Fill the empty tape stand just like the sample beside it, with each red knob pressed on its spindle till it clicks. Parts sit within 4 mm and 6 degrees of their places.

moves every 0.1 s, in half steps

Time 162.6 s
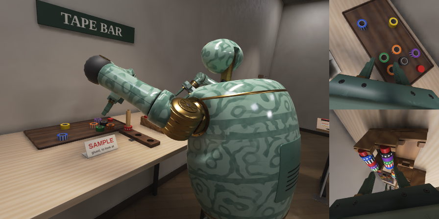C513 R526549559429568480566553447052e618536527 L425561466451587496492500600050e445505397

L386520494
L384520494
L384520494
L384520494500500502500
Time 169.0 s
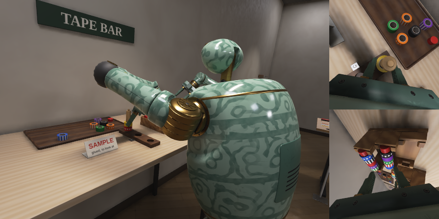C513 R526548559429568480566553447052e618536527 L458573467450587496492500600040e448509408

L502506498500500500510
L502500500
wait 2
L500498498
hold
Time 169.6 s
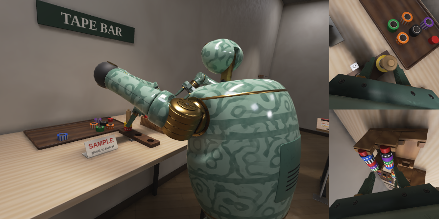C513 R526549559429568480566553447052e618536527 L458574467450587496492500600050e448510408

hold
L502482500
L504462499
L510434501
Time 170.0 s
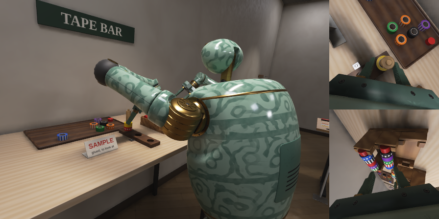C513 R526549559429568480566553447052e618536527 L458569467450587496492500600050e449508408

L510408499
L495396491
L473402480
L440446462
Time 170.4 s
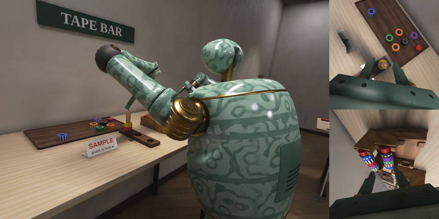C513 R526548559429567480566553447052e618536527 L455548464450587497493499600050e452496402

L412492450
L399522446
L399532446
L401538445
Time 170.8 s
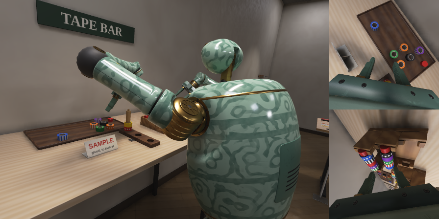C513 R526549559429568480566553447052e618536527 L434553453451587497492499600050e445500386

L402538447
L400538448
L402536447498500502500
L403538445
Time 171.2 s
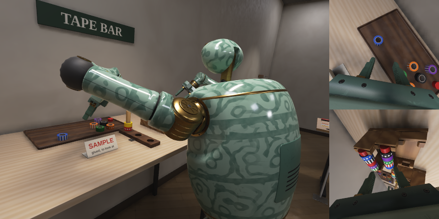C513 R526548559429568480566553447052e618536527 L412561442450587496492500600050e440508373

L404536447e491530455
L413532454
L428526462
L450518473
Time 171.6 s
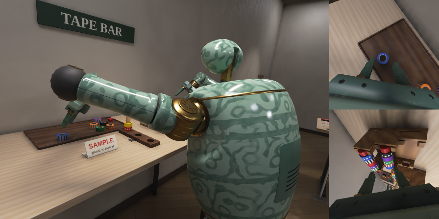C513 R526549559429568480566553447052e618537527 L395568433450587496492500600050e438514365

L469510482
L487502492
hold
hold
hold
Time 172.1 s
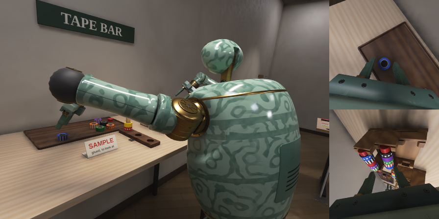C513 R526549559429568480566553447052e618537527 L392569432450586496492500600050e438516364

hold
L500512502
L499528506
L499546506
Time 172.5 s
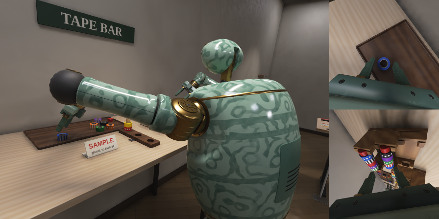C513 R526549559429568480566553447052e618537527 L392573433450586496492500600050e437517365

L499556506
L501548504500500500500
L502530500
L502514498
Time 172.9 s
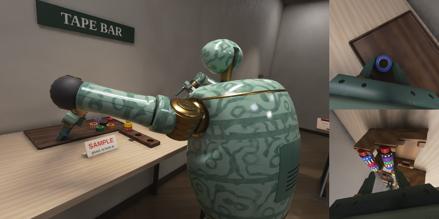C513 R526549559429568480566553447052e618537527 L392582434450586496492500600050e436521366

L500504498500500500487
L500498500
L502496500
hold
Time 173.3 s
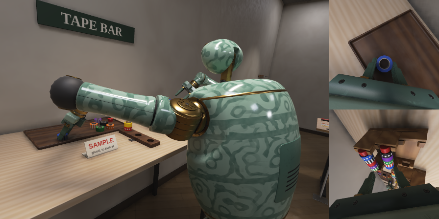C513 R526549559429568480566553447052e618537527 L392582434450586496492500600040e436521367

hold
L500498500500500500496
hold
hold
hold
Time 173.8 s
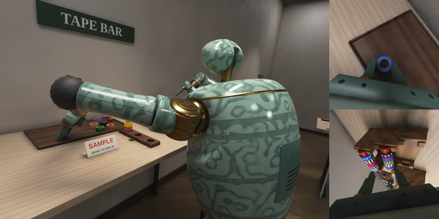C513 R526549559429568480566553447052e618537527 L392582434450587496492500600040e436521367

L502484498
L504466499
L520442509
L539428521
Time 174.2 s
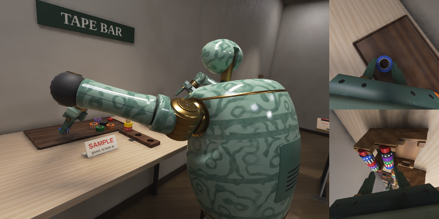C513 R526548559429568480566553447052e618537527 L394573435450586496492500600040e437519366

L566430535e511454521
L583440545500498500500e511454537
L592446547e514454540
L594448549
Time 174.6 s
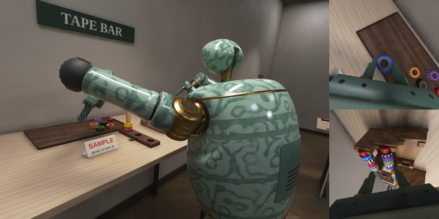C513 R526549559429568480566553447052e618537527 L412561444449586496492500600040e439509373

L594450549500500498500
L596448549
L596448549
L596450549
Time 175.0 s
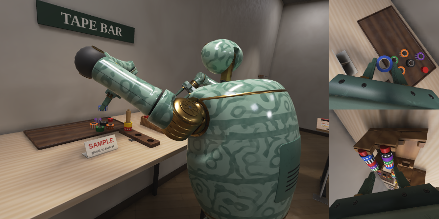C513 R526549559429568480566553447052e618537527 L432550454450586495492500600040e444500384

L596458551
L596470549502500500500
L587492544
L574508538
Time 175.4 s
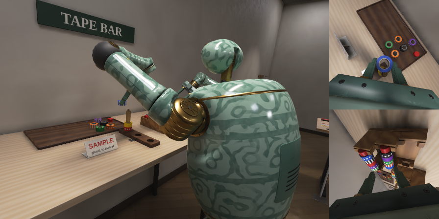C513 R526549559429568480566553447052e618537527 L452546464450586496492500600040e451494398

L550514525
L530512514
L513506506
L504502501
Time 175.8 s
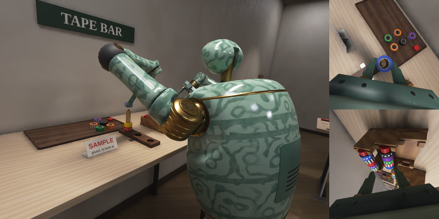C513 R526549559429568480566553447052e618537527 L457548467450587496492500600040e454495404

hold
hold
hold
L500510498
L501520496
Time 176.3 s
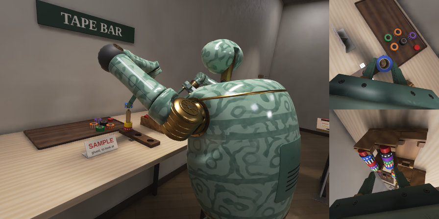C513 R526549559429568480566553447052e618537527 L457550467450587496492500600040e454495404

L502526498
L500530498
L500540498
L502548498
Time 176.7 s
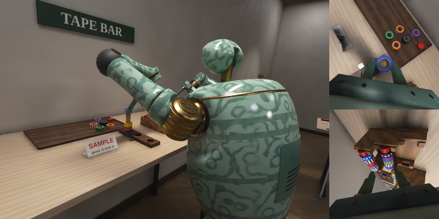C513 R526549559429568480566553447052e618537527 L457557467450586496492500600040e452499405

L502554500
L502554498
L502540498
L502524498
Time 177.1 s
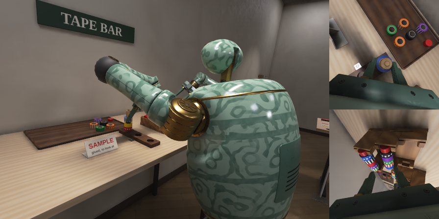C513 R526549559429568480566553447052e618537527 L457567467450587496492500600040e450505407

L502512500
L500504500500500500510
hold
hold
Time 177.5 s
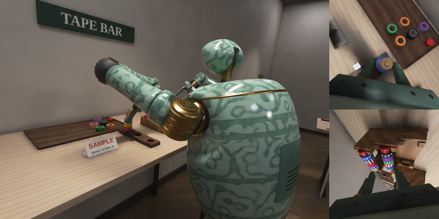C513 R526549559429568480566553447052e618537527 L457569467450587496492500600050e449506408

hold
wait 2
L504484499
L502468500
L482450499
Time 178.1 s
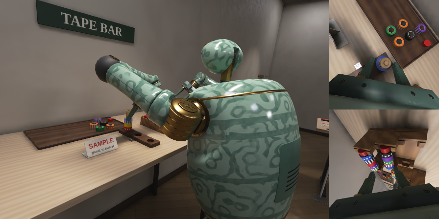C513 R526549559429568480566553447052e618537527 L457564467450587496492500600050e450504407

L455448496
L421470495
L396496495
L386512494
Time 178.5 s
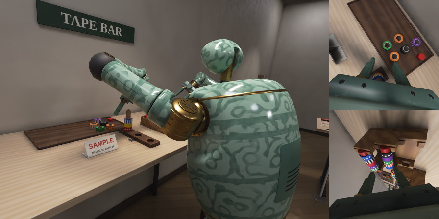C513 R526549559429568480566553447052e618537527 L439559466451587496492500600050e448503400

L388516494
L408528495
L437540497
L467538499
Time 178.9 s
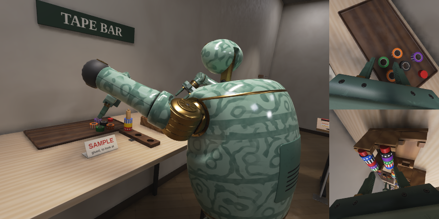C513 R526549559429568480566553447052e618537527 L422566466451587496491500600050e443509397

L490530499
L500516498
hold
hold
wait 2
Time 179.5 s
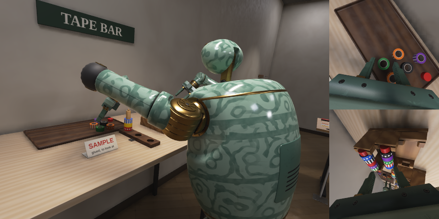C513 R526549559429568480566553447052e618537527 L422569466450587496492500600050e443511397

L500512502
L500528502
L500548502
L500558502500502500500
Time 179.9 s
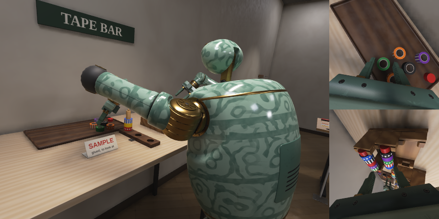C513 R526549559429568480566553447052e618537527 L421575467450587496491500600050e442514398

L500550502
L502530500
L502514500500500500500
L502504498500500500487
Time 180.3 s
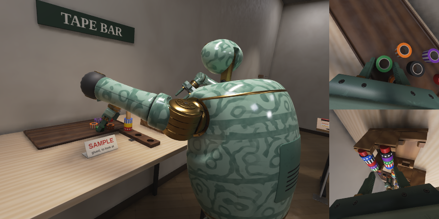C513 R526549559429568480566553447052e618537527 L421583467450587496492500600050e441519399

hold
L500496500
L500496500
hold
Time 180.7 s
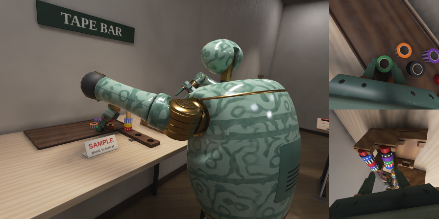C513 R526549559429568480566553447052e618537527 L421583467450587496492500600040e441519399

L502498498500500500496
hold
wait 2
L500480500
L504458499
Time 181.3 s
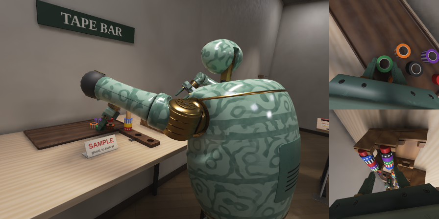C513 R526549559429568480566553447052e618537527 L421580467450587496492500600040e441518399

L518428499
L536406501
L559396502
L573396500500498500500
